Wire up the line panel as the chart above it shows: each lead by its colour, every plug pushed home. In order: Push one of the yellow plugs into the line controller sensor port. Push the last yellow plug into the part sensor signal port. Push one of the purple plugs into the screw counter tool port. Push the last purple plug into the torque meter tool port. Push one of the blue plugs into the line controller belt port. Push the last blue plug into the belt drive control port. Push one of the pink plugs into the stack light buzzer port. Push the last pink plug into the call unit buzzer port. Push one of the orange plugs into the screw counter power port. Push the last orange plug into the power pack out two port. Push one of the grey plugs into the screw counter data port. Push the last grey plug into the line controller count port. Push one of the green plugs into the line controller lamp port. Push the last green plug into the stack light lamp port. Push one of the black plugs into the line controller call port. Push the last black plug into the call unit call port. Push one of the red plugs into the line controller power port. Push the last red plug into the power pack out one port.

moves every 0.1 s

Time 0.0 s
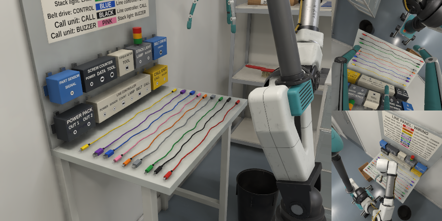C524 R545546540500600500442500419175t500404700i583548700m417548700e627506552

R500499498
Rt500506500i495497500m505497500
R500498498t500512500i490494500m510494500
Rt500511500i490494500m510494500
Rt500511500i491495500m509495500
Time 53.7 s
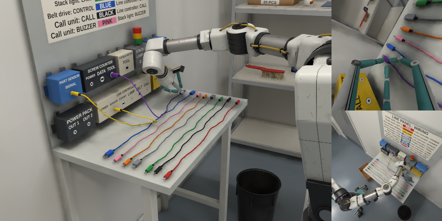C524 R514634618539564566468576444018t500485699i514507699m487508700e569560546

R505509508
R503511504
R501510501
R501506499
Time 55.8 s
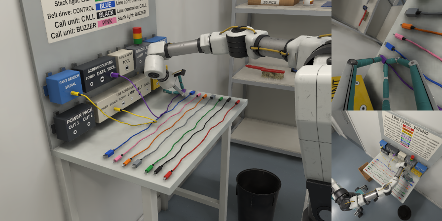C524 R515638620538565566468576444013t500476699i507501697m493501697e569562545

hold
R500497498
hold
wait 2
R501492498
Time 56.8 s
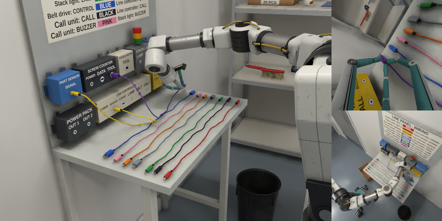C524 R515630618536565567469576443013t500476699i507501697m493501697e572558547

R505454474496489502500e537469514
R505452467496484502500
R504452462496480501500
R502456460498478500500
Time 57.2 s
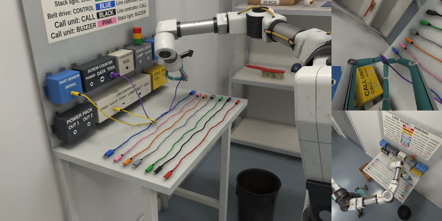C524 R516615608521569569479573434013t500476699i507501697m493501697e586547553

R500461461499477500500
R496468462500476499500
R493472463501476499500
R490476462501476499500
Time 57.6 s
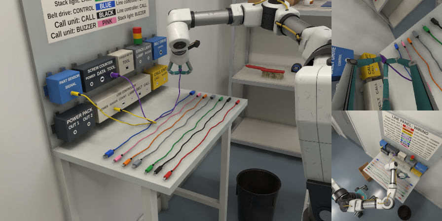C524 R514605597504568573496573432013t500476699i507501697m493501697e599541555

R488478462501476500500
R486481462501476500500e522493501
R485482462501475500500e521492500
R483484461501475500500
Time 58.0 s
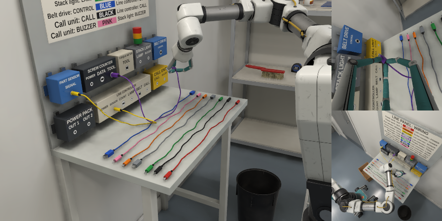C524 R508598583481567571518574435013t500476699i507501697m493501697e606538556

R481485461501475501500
R480487462501476501500
R480487463501476501500
R480486464501475501500
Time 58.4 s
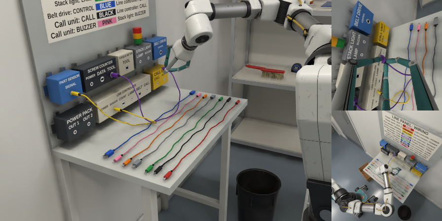C524 R500594570461566564535575444013t500476699i507501697m493501697e611537556

R479484465501475501500
R477483468501475501500e512500500
R474484473501475500500e509500500
R470488487498476498500e505501500
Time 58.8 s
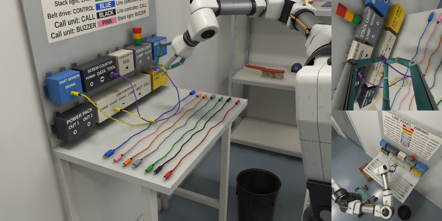C524 R492589559444565551549576457013t500476699i507501697m493501697e614536556

R465493502496478497500
R463497514496482497500
R464500519497488497500
R469500518
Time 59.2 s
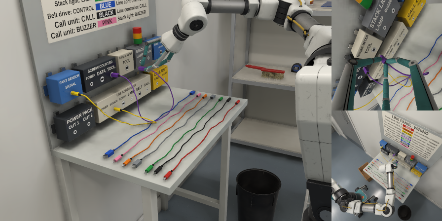C524 R479589562439570537560571464013t500476699i507501697m493501697e611538556

R475500514500497500500
R485500508
hold
hold
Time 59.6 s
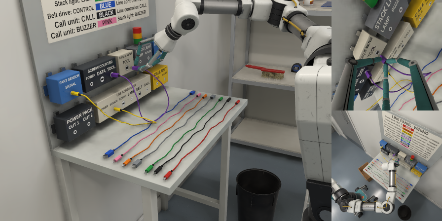C524 R474589565438570536561571465013t500476699i507501697m493501697e606538556

hold
R500499499
hold
R499500500
R496502501501499500500
R494503502
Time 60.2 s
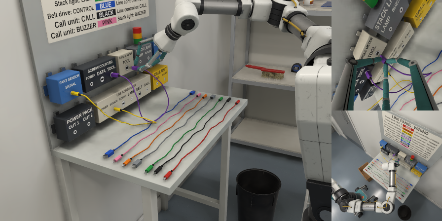C524 R473590566438570536561572465013t500476699i507501697m493501697e606539556

R493502503
R493500503
R493498502
R493498502e494498499
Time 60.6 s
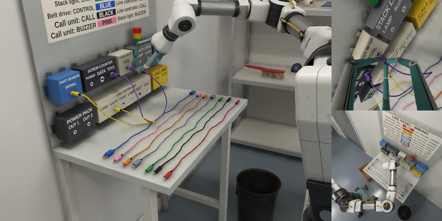C524 R471591567438570536561572466013t500476699i507501697m493501697e604539556

R494498502
R495497502
hold
hold
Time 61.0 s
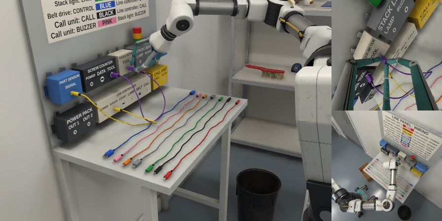C524 R469590568438570536561572466014t500476699i508503697m493503697e602538555

R498499500
hold
hold
R496498501499501503500e500499499
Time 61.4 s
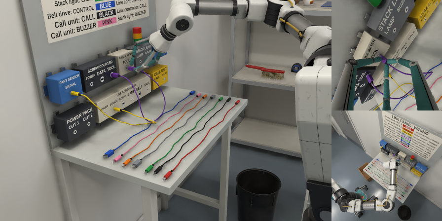C524 R469590568438570536561572466014t500476699i508503697m493504697e602538555

R493496503498502504500
R491494504498502504500
R490496504
R489497506
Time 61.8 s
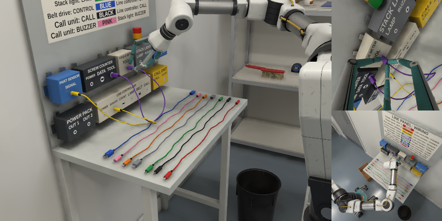C524 R467589569436569535558573463017t500476699i508507697m492507698e602537555

R489495506i488493495
R490494506i488490495m512489495
R490496506m512490495
Ri487491495m512490495
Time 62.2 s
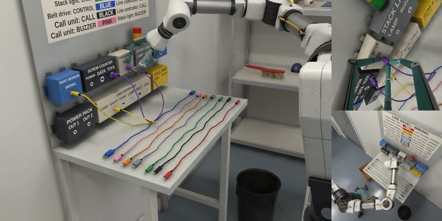C524 R466589570437569535558572463021t500476699i508510697m492510698e600537554

hold
hold
R493498503
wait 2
R497501500t500505500i507496502m494496501
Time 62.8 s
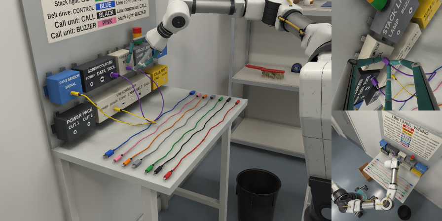C524 R466588570437569535558572462023t500476699i508512697m492513698e599537554

R501504498
R504506496t500505500i506497502
R507505494t500505500m495497501
R508502493t500506498i492495497m507495498
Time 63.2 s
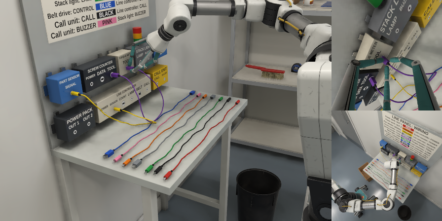C524 R466590569436568535558573463020t500484699i515509700m486508699e601538555

R508498494t500508497i487492495m512493496
R507493494t500501500i499499500m500499500
R507486494t500497502i505504502m494503502
R512479491i506505503m494504503
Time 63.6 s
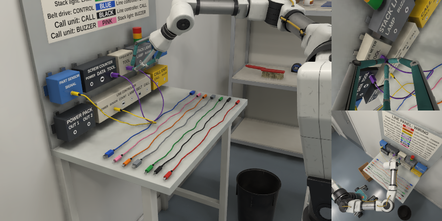C524 R468589568436568535557573463014t500486699i511506698m489506698e603538555

R519476487i503502501m498502501
R529477482501498500500
R537477476502496501500
R545481470503492501500
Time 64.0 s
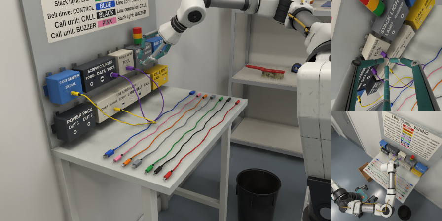C524 R479580563434567535558574466019t500485699i514508699m487508699e611536556

R550486464503488501500e556506498
R550494459503484501500e559513497
R546500454502481501500e557518495
R537507451500478500500e550520494
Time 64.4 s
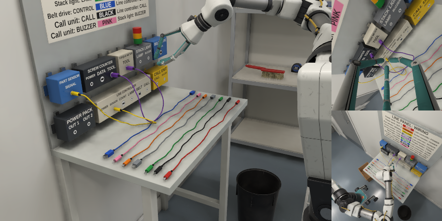C524 R495579549428565524561576479019t500485699i514508699m487508699e630539556

R527510449499477500500
R514512449499476499500
R503512449499476499500
R492512448499475499500
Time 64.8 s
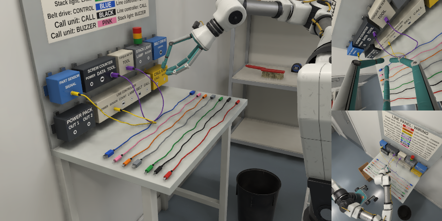C524 R500583531425566504565576496019t500485699i514508699m487508699e639544555

R483512449499476499500
R476512449499476499500
R471513449499476499500e464502507
R468514450499476499500
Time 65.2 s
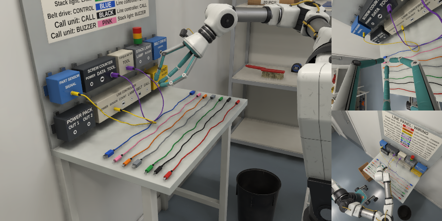C524 R493587513428567482565574514019t500485699i514508699m487508699e630545557

R466515451499476499500
R464517455499476500500
R463520459499476500500
R461524464500476500500
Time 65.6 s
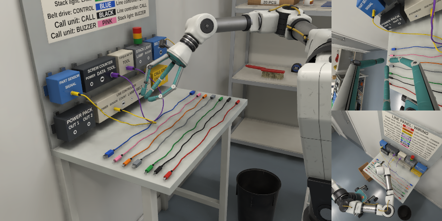C524 R482594497437568463560574531019t500485699i514508699m487508699e612548558

R460528469500476500500
R459535478500476500500e444532494
R458541487500477500500
R457546496500478501500
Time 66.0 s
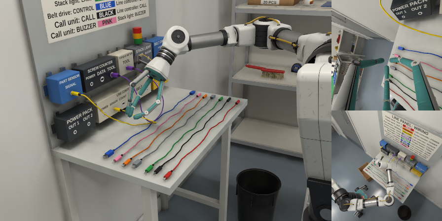C524 R469606489450568447550573546019t500485699i514508699m487508699e593557555

R457548502499479502500
R460547509499482503500
R465545513499486504500
R473540515499491505500
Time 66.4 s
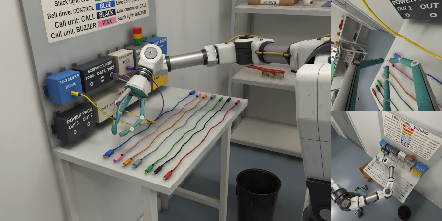C524 R456622491461566436538575554019t500485699i514508699m487508699e576571548

R481536514499494504500
R490530511500496503500
R496524507
R500515503
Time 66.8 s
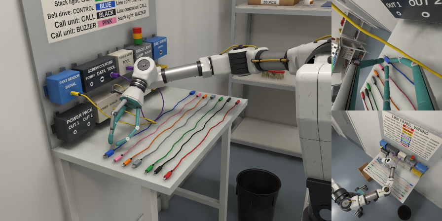C524 R453631494462564434533577555019t500485699i514508699m487508699e570579543

hold
hold
R501500499
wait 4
R500499499
hold
hold
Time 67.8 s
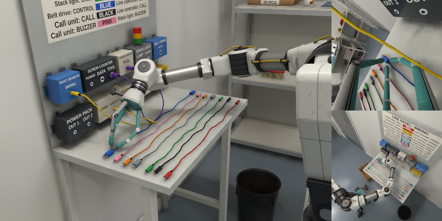C524 R453633495461564434533577555019t500485699i514508699m487508699e571580543

hold
R499500493
R497501489
R497505487
R497510490
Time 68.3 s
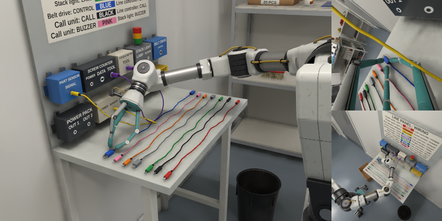C524 R452634493462564434533577555019t500485699i514508699m487508699e570581543

R499512493
R499511496
R500506498
hold
